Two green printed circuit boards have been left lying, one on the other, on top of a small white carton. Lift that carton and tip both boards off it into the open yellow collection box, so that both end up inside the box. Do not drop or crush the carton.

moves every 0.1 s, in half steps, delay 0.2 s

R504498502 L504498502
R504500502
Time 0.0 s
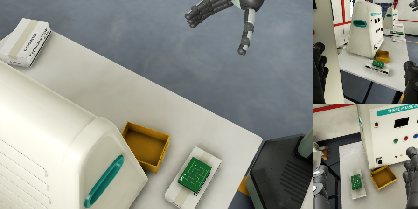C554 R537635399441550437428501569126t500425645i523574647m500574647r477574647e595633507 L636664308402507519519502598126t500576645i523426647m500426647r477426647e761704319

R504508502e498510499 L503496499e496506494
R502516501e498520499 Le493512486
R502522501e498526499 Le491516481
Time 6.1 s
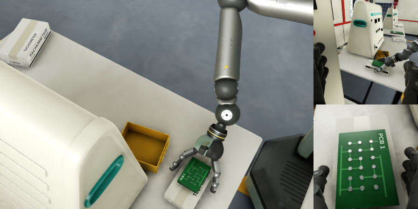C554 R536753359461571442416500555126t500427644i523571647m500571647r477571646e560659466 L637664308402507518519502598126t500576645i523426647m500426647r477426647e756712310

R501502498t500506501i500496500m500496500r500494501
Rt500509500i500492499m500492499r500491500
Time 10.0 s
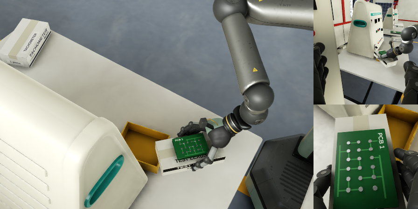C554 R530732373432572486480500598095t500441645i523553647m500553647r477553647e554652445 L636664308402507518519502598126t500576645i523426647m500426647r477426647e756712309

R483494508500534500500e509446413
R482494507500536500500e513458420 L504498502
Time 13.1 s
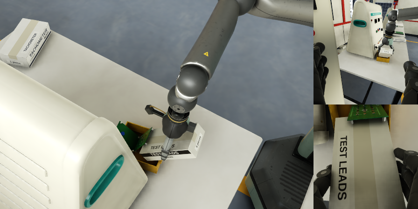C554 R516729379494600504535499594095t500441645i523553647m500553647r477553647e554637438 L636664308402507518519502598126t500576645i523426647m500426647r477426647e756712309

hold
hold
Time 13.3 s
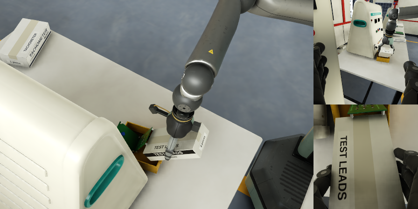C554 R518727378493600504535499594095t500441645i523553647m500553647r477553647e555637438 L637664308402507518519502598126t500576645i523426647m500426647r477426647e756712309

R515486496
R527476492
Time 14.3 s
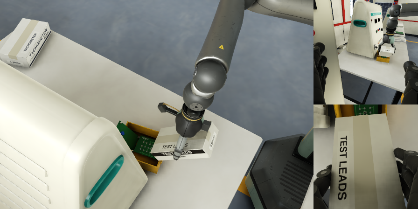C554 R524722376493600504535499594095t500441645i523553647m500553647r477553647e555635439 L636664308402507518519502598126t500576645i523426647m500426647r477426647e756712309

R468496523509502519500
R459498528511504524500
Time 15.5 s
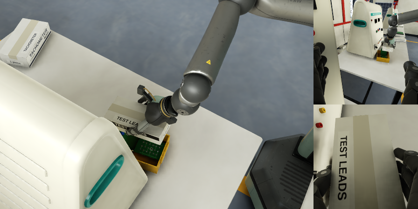C554 R487725397443577529543499590095t500441645i523553647m500553647r477553647e554637437 L636664308402507518519502598126t500576645i523426647m500426647r477426647e756712309

R414500552502500505500e496534509
R417498547e500524500
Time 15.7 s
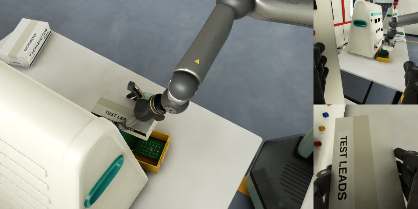C554 R475726404439573531544499590095t500441645i523553647m500553647r477553647e554644440 L636664308402507518519502598126t500576645i523426647m500426647r477426647e756712309

R424496539
R433494534
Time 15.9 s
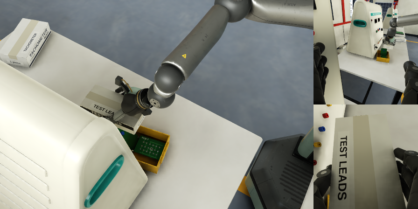C554 R467726408438572531544499590095t500441645i523553647m500553647r477553647e554645440 L636664308402507518519502598126t500576645i523426647m500426647r477426647e756712309

R440496528
R447500527
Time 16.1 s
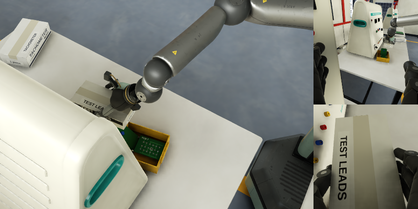C554 R459727412438572531544499590095t500441645i523553647m500553647r477553647e553647439 L636664308402507518519502598126t500576645i523426647m500426647r477426647e756712309

R455508520
R463520515
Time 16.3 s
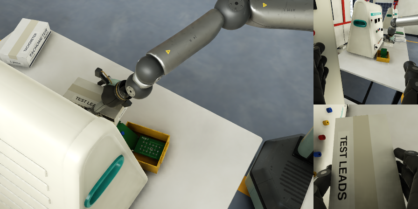C554 R452727415438572531544499590095t500441645i523553647m500553647r477553647e553648436 L636664308402507518519502598126t500576645i523426647m500426647r477426647e757712309

R482532507
R499540502
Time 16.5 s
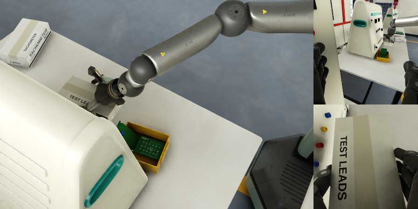C554 R447729418438572531544499590095t500441645i523553647m500553647r477553647e553651431 L636664308402507518519502598126t500576645i523426647m500426647r477426647e757712309

R509538499
R510532498
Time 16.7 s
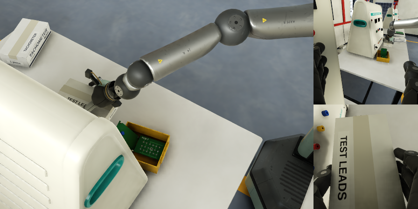C554 R445734418438572531544499590095t500441645i523553647m500553647r477553647e553655427 L636664308402507518519502598126t500576645i523426647m500426647r477426647e757712309

R509514499
hold
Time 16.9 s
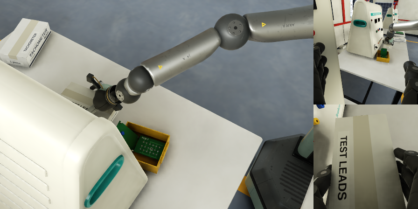C554 R446739418438572531544499590095t500441645i523553647m500553647r477553647e554657426 L636664308402507518519502598126t500576645i523426647m500426647r477426647e757712309

R504494502
hold
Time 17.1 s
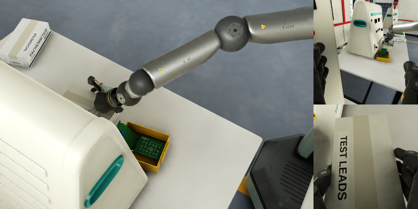C554 R446740418438572531544499590095t500441645i523553647m500553647r477553647e554659425 L636664308402507518519502598126t500576645i523426647m500426647r477426647e757712309

hold
hold
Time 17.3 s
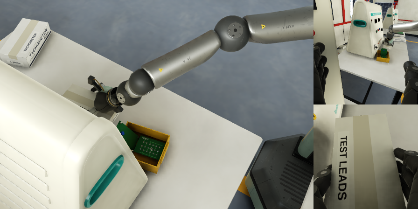C554 R446740418438572531544499590095t500441645i523553647m500553647r477553647e554659425 L636664308402507518519502598126t500576645i523426647m500426647r477426647e757712309

hold
R506492501
R506490501
R506492502
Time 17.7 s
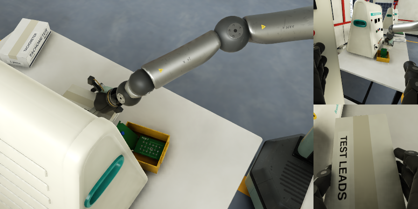C554 R446740418438572531544499590095t500441645i523553647m500553647r477553647e554659425 L636664308402507518519502598126t500576645i523426647m500426647r477426647e757712309

hold
hold
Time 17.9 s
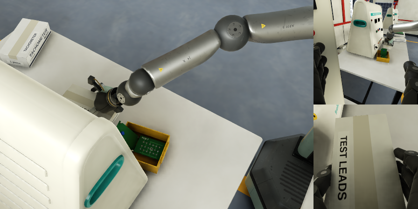C554 R446740418438572531544499590095t500441645i523553647m500553647r477553647e554658425 L636664308402507518519502598126t500576645i523426647m500426647r477426647e757712309

hold
R514502493499498502500
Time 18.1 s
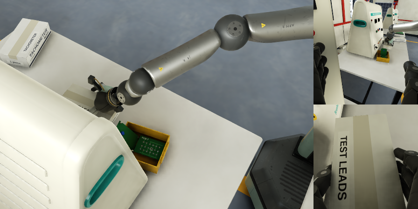C554 R446740418438572531544499590095t500441645i523553647m500553647r477553647e554658426 L636664308402507518519502598126t500576645i523426647m500426647r477426647e757712309

R521506487499496502500
R525500487499496502500
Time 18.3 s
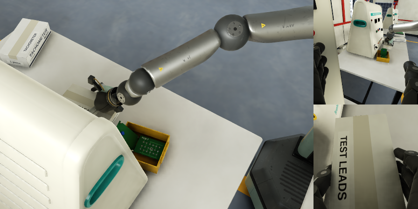C554 R447740418438572531544500590095t500441645i523553647m500553647r477553647e554658426 L636664308402507518519502598126t500576645i523426647m500426647r477426647e756712309

R528492486500496500500
R528484486
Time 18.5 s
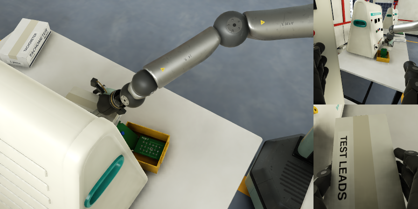C554 R449741416437572530542500591095t500441645i523553647m500553647r477553647e553658428 L636664308402507518519502598126t500576645i523426647m500426647r477426647e756712309

R528478486500498500500
R527476488500498500500
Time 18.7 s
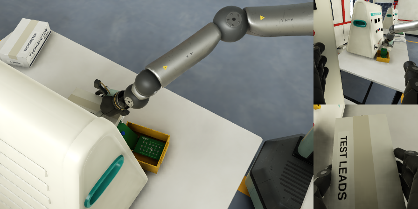C554 R452741414437572529541500591095t500441645i523553647m500553647r477553647e553656431 L636664308402507518519502598126t500576645i523426647m500426647r477426647e756712309

R525476487500498500500
R526478485500498500500
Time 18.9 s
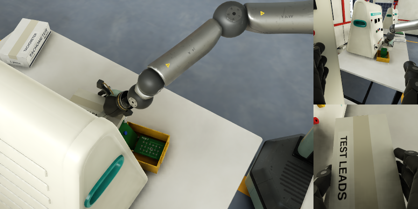C554 R454738413436572528540500592095t500441645i523553647m500553647r477553647e553654434 L636664308402507518519502598126t500576645i523426647m500426647r477426647e757712309

R529482484500496500500
R531484485
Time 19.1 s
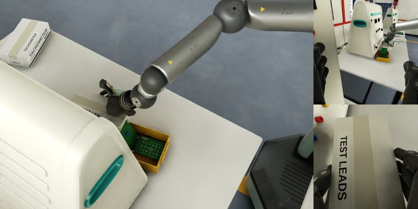C554 R457736411436572528539500592095t500441645i523553647m500553647r477553647e553652436 L636664308402507518519502598126t500576645i523426647m500426647r477426647e757712309

R531486485500498500500
R529488482500496500500
